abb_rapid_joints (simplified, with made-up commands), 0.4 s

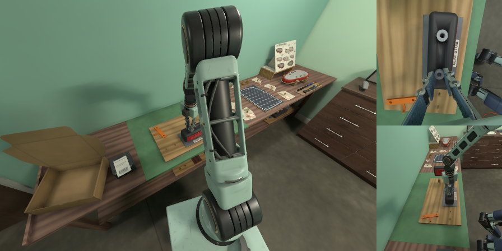R joints -4 30 -11 109 8 41 44, 496 -38 114, 1 0 -100, -83 -56 -1, 23. Torso joints 245. Base. Camera -3 113 698, 65 -18 -74, -27 -96 0
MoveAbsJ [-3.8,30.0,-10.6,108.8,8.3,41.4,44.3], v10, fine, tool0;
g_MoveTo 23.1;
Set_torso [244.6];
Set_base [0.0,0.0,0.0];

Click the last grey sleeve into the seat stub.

MoveAbsJ [-4.3,30.2,-10.9,108.1,7.9,42.4,44.9], v10, fine, tool0;
g_MoveTo 42.4;
Set_base [-0.2,0.0,0.0];
